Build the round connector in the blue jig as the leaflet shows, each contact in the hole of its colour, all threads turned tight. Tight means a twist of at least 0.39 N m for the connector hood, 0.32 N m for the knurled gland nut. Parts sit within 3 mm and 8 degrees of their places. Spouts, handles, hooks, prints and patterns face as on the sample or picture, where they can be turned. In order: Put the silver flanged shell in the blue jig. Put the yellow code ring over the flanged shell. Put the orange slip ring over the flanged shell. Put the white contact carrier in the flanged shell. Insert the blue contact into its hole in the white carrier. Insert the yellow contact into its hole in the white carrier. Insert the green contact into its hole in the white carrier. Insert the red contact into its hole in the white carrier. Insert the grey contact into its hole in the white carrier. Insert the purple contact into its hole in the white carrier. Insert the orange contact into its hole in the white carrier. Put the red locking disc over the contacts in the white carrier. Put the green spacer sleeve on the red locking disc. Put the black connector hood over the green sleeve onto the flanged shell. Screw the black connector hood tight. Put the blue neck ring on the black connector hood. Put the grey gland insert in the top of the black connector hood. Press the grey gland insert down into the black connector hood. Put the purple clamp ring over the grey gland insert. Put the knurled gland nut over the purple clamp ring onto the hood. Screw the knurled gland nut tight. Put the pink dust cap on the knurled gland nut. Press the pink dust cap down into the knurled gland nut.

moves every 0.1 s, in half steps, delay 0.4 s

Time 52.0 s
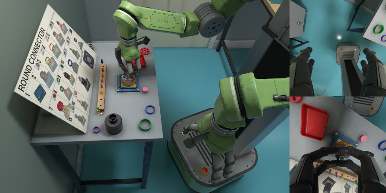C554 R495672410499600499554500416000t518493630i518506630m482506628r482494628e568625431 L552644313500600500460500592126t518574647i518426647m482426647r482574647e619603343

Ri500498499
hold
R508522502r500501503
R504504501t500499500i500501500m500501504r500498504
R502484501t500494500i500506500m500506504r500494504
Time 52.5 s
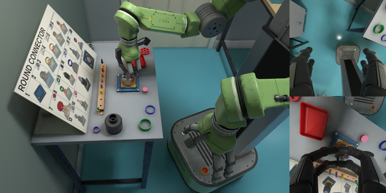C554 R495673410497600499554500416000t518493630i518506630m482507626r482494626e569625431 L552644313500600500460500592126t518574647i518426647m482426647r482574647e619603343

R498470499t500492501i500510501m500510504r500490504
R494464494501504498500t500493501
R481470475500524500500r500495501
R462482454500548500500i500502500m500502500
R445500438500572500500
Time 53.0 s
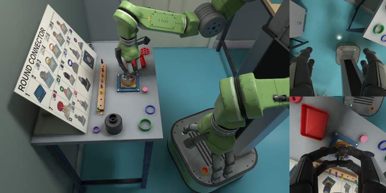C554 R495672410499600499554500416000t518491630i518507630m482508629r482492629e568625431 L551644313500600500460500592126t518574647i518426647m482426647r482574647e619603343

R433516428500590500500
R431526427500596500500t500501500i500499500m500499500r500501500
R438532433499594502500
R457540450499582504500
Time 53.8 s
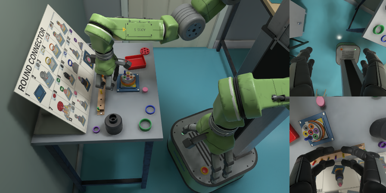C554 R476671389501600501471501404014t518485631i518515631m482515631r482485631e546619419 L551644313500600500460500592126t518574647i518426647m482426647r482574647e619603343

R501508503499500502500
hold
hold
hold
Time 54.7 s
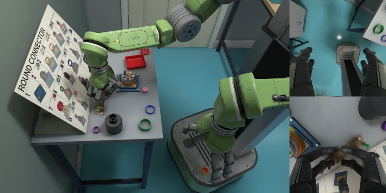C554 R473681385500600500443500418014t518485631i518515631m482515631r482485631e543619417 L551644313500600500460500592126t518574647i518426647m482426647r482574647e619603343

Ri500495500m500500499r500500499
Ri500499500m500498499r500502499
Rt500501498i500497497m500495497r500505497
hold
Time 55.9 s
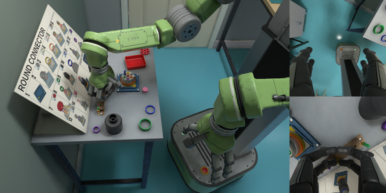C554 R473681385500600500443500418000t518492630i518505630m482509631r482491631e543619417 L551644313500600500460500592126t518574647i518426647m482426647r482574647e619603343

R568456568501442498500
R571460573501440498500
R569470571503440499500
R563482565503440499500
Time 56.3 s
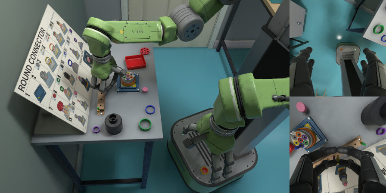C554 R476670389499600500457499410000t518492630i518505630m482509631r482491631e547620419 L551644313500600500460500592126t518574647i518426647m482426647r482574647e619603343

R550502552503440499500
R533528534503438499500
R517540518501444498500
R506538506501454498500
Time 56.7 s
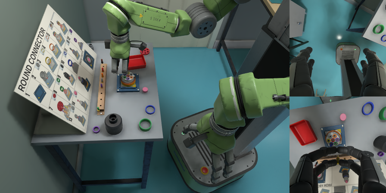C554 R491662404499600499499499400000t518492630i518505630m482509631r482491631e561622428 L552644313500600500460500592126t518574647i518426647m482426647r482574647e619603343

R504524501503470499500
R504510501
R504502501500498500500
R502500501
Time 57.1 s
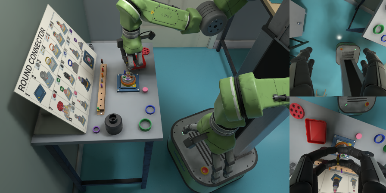C554 R498666412499600499542500409000t518492630i518505630m482509631r482491631e570624432 L552644313500600500460500592126t518574647i518426647m482426647r482574647e619603343

hold
hold
R502502501
R504506501499500502500
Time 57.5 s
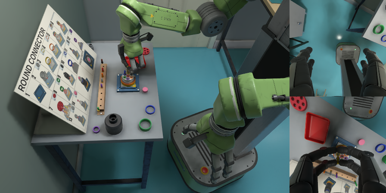C554 R499669412500600500554500416000t518492630i518505630m482509631r482491631e571624432 L551644313500600500460500592126t518574647i518426647m482426647r482574647e619603343

R504508499
R504510499
R502508501
R502506501
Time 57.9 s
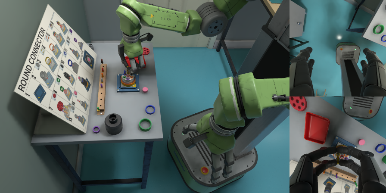C554 R499670412500600500554500416000t518492630i518505630m482509631r482491631e571624432 L551644313500600500460500592126t518574647i518426647m482426647r482574647e619603343

hold
hold
hold
R501498503i500500499m500497499
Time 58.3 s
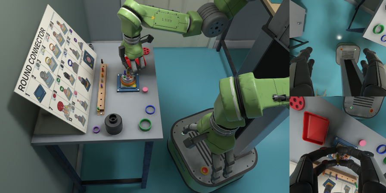C554 R499672412499600500554500416000t518492630i518505630m482509631r482491631e572625432 L551644313500600500460500592126t518574647i518426647m482426647r482574647e619603343

R502496501t500498500i500503500m500500499r500500499
R502490501t500495501i500507501m500504500r500496500
R500482500t500494501i500508501m500505500r500495500
R500476500r500495500
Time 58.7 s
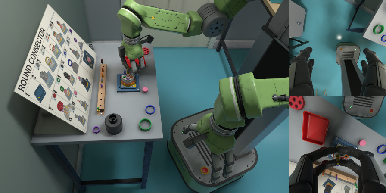C554 R499672412499600500554500416000t518492630i518505630m482509631r482491631e572625432 L551644313500600500460500592126t518574647i518426647m482426647r482574647e619603343

R501476498r500497500
R501484498r500499500
hold
hold
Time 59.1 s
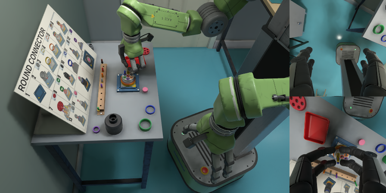C554 R499669412499600500554500416009t518487631i518512630m482513631r482487631e571625432 L551644313500600500460500592126t518574647i518426647m482426647r482574647e619603343

hold
Rt500505500i500495500m500495500r500505500
R502500501
Rt500505500i500495500m500495500r500505500
Rt500504500i500495500m500494500r500505500
Rt500503500i500495500m500494500r500505500
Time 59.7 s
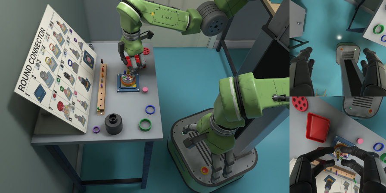C554 R499667412500600500554500416013t518486631i518514631m482515631r482485631e571624432 L551644313500600500460500592126t518574647i518426647m482426647r482574647e619603343

Rt500503500i500495500r500505500
Rt500501499i500497498m500497498r500503498
R502500501t500508494i500487491m500487491r500513491
Rt500505496i500492495m500491494r500509495
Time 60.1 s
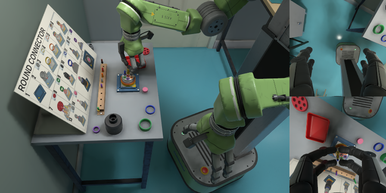C554 R499667412500600500554500416002t518491631i518509631m482509631r482491631e571624432 L551644313500600500460500592126t518574647i518426647m482426647r482574647e619603343

Rt500502499i500497499m500496498r500503499
Rt500501499i500498499m500497498
R504506501t500501499i500498499m500497498r500502499
R506512502t500501499m500497498
R503516503m500497498
R501518503
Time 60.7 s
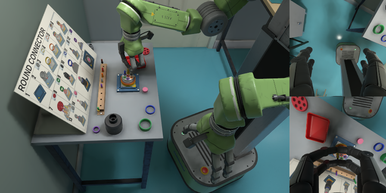C554 R499667412500600500554500416000t518493630i518505630m482506631r482494630e571624432 L551644313500600500460500592126t518574647i518426647m482426647r482574647e619603343

R504520501i500498499
R506524502m500498499r500502499
R504524501
R503524503
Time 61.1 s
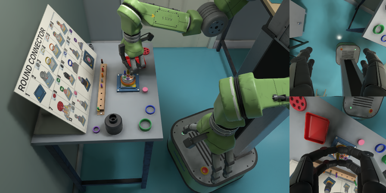C554 R499670412499600500554500416000t518493630i518505630m482506630r482494630e571625432 L551644313500600500460500592126t518574647i518426647m482426647r482574647e619603343

R507526504t500501499r500501501
R507528504
Rm500498502
R507526504
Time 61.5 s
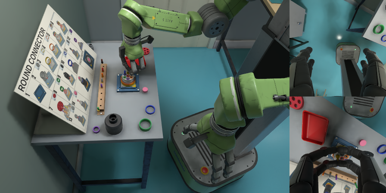C554 R499672412498600499554500416000t518493630i518506630m482506628r482494628e572626432 L552644313500600500460500592126t518574647i518426647m482426647r482574647e619603343

hold
hold
R504504501t500501499i500500499m500499503r500501503
R502482501t500497500i500504500m500504504r500497504
R498470499t500493500i500509500m500510503r500492503
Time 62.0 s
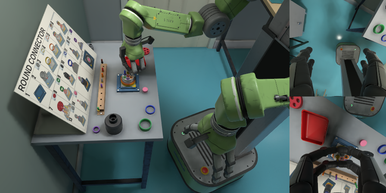C554 R499673412497600499554501416000t518492630i518505630m482506626r482493626e573626432 L552644313500600500460500592126t518574647i518426647m482426647r482574647e619603343

R494464494501498498500t500492501i500510501m500510502r500491502
R483470474501492498500i500507501r500493501
R469478452501486498500
R453492432500478500500i500501500m500501500r500499500
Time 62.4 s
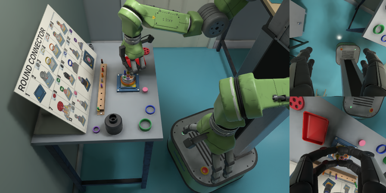C554 R499670412499600500554500416000t518491630i518507630m482508629r482492629e572626432 L551644313500600500460500592126t518574647i518426647m482426647r482574647e619603343

R442506420500474500500
R439512415500472500500t500501500r500501500
R439512415499470502500m500499500
R441514416499470504500i500499500
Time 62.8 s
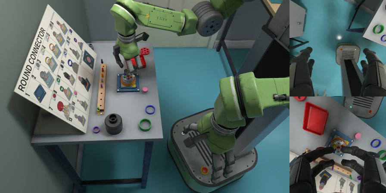C554 R494665405500600500560500420015t518484631i518515631m482516631r482484631e565622429 L552644313500600500460500592126t518574647i518426647m482426647r482574647e619603343

R444516419497470503500
R453522430497472501500
R461530445497472501500
R477532467497476503500
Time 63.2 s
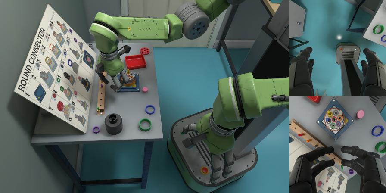C554 R480668386501600501576500435015t518485631i518516631m482516631r482484631e550618420 L551644313500600500460500592126t518574647i518426647m482426647r482574647e619603343

R492526487497482503500
R498516499499490502500
R501506503499496502500
hold
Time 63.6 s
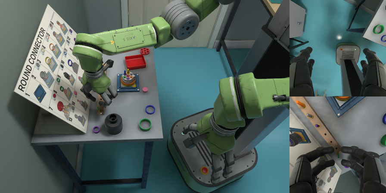C554 R470674372501600501588499452014t518485631i518515631m482515631r482485631e538611410 L551644313500600500460500592126t518574647i518426647m482426647r482574647e619603343

hold
hold
hold
hold
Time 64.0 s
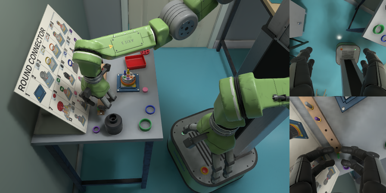C554 R470677371500600500591500458014t518485631i518515631m482515631r482485631e537610409 L551644313500600500460500592126t518574647i518426647m482426647r482574647e619603343

hold
hold
R501500503
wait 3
R506508502
R509518505
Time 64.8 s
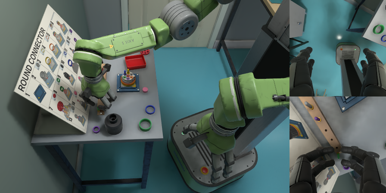C554 R469677372500600500591500458014t518485631i518515631m482515631r482485631e537610409 L551644313500600500460500592126t518574647i518426647m482426647r482574647e619603343

R507520504
R502516501
R500510500
hold
hold
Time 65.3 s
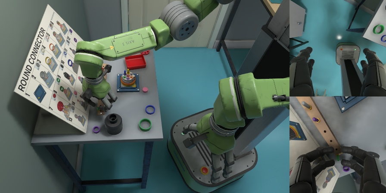C554 R470679372500600500591500458014t518485631i518515631m482515631r482485631e538611409 L551644313500600500460500592126t518574647i518426647m482426647r482574647e619603343

hold
hold
R502500501t500505500i500495500m500495500r500505500
hold
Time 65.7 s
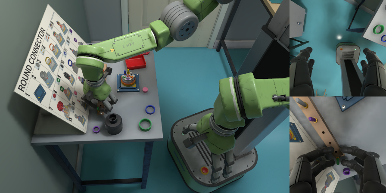C554 R470682372500600500591500458014t518485631i518515631m482515631r482485631e538611409 L551644313500600500460500592126t518574647i518426647m482426647r482574647e619603343

Ri500495500m500495500r500505500
Rt500504500i500495500m500495500r500505500
Rt500504500i500495500m500495500r500505500
Ri500495500m500500499r500500499
R502498501t500504500m500500499r500500499
Rt500501498i500498498m500495497r500504497
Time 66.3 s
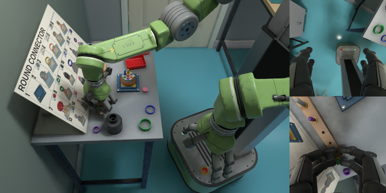C554 R470682372500600500591500458005t518489631i518510631m482511631r482489631e538611409 L551644313500600500460500592126t518574647i518426647m482426647r482574647e619603343

R502498501i500497497r500505498
hold
hold
Ri500498499
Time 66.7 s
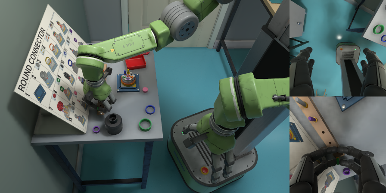C554 R470682372500600500591500458000t518493631i518506631m482510631r482489631e538611409 L551644313500600500460500592126t518574647i518426647m482426647r482574647e619603343

hold
R502492501
R502478501
R508464509500504500500
R518454523500510500500
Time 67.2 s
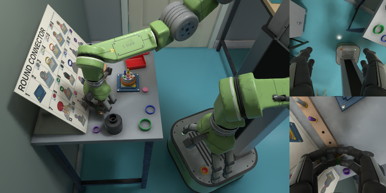C554 R470682372500600500591500458000t518492630i518506630m482509631r482490631e538611409 L551644313500600500460500592126t518574647i518426647m482426647r482574647e619603343

R531452542500518500500
R545460561501526498500
R556470575501528498500
R559474578501528498500
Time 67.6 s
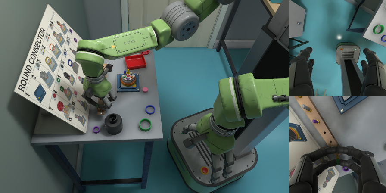C554 R471677373500600500590500456000t518492630i518506630m482509631r482490631e539612410 L551644313500600500460500592126t518574647i518426647m482426647r482574647e619603343

R561478579501530498500
R559482578501530498500
R552490572503530499500
R545502561503530499500
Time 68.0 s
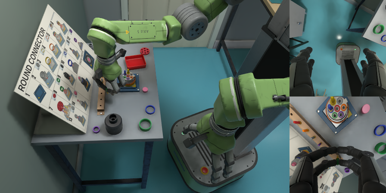C554 R481668386499600499580500440000t518492630i518506630m482509631r482490631e549617418 L551644313500600500460500592126t518574647i518426647m482426647r482574647e619603343

R532514544501526498500
R518522523501522498500
R506518508503514499500
R501508503
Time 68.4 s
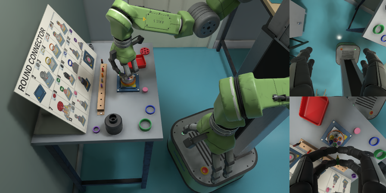C554 R492665402499600499565500424000t518492630i518506630m482509631r482490631e562622427 L551644313500600500460500592126t518574647i518426647m482426647r482574647e619603343

R502502501500502500500
R502500501
hold
hold
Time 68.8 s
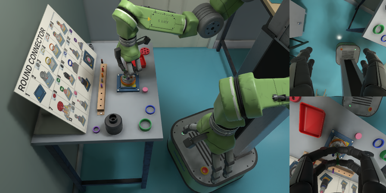C554 R496669406500600500554500416000t518492630i518506630m482509631r482490631e567624430 L551644313500600500460500592126t518574647i518426647m482426647r482574647e619603343

hold
R502504501
R502508501
R501510503
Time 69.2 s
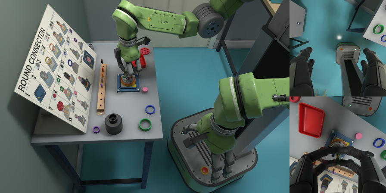C554 R496669406500600500554500416000t518492630i518506630m482509631r482490631e567625430 L551644313500600500460500592126t518574647i518426647m482426647r482574647e619603343

R501510503
R504508501
R506506502
hold
hold
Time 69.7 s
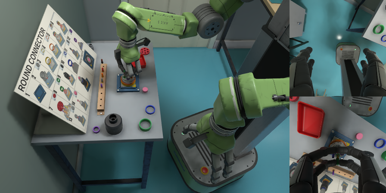C554 R496671406500600500554500416000t518492630i518506630m482509631r482490631e567625430 L551644313500600500460500592126t518574647i518426647m482426647r482574647e619603343

hold
hold
R502498501
R502496501t500499500i500501500m500498499r500502499
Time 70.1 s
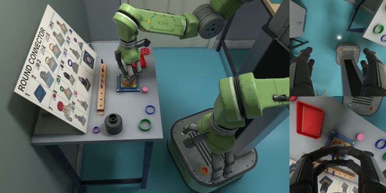C554 R496672407500600500554500416000t518492630i518506630m482509631r482490630e568625430 L551644313500600500460500592126t518574647i518426647m482426647r482574647e619603343

R502488501t500496500i500505500m500502499r500498499
R502482501t500494501i500508501m500505500r500496500
R498476499t500494501i500508501m500505500r500495500
R497474497
R499482497r500498500
hold
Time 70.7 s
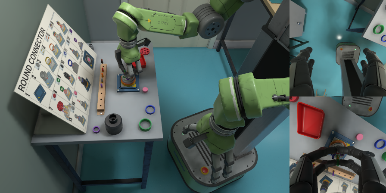C554 R496670407500600500554500416002t518490630i518508630m482510630r482489630e568625430 L551644313500600500460500592126t518574647i518426647m482426647r482574647e619603343

hold
hold
hold
Rt500506500i500495500m500495500r500505500
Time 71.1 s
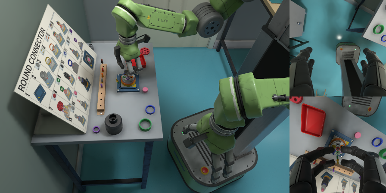C554 R495667406500600500554500416013t518485631i518515631m482515631r482485631e566624430 L551644313500600500460500592126t518574647i518426647m482426647r482574647e619603343

R500500500
Rt500506500i500494500m500495500r500505500
R502500501t500504500i500494500m500495500r500505500
Rt500503500i500494500m500495500r500505500
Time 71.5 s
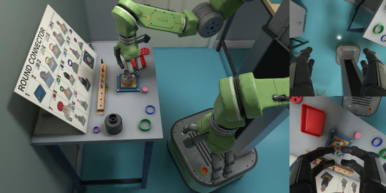C554 R495667406500600500554500416014t518485631i518515631m482515631r482485630e566624430 L551644313500600500460500592126t518574647i518426647m482426647r482574647e619603343

R502500501t500504500m500495500r500505500
Rt500502498i500496497m500496498r500504498
Rt500505497i500492495m500493496r500507496
Rt500502498i500495497m500496497r500504498
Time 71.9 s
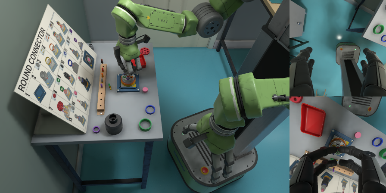C554 R495667406500600500554500416000t518492631i518508631m482509631r482491631e566624430 L551644313500600500460500592126t518574647i518426647m482426647r482574647e619603343

Rm500496498
Rm500497498r500503499
R496498499501504496500t500496500i500503500m500503500r500496500
R489498496504510493500t500485501i500516500m500515500r500485500
R482500492508516488500t500478501i500524500m500523500r500477500
R474500489507522484500t500481500m500521500r500480500
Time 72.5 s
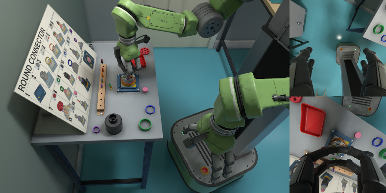C554 R495667406500600500554500416000t518494631i518506631m482506631r482494631e566624430 L551644313500600500460500592126t518574647i518426647m482426647r482574647e619603343

R468498488508528482500m500513500
R466500487509530480500e426456476 Le500502500
R467504485507530479500e423452477 Le498504499
R468512488506528481500
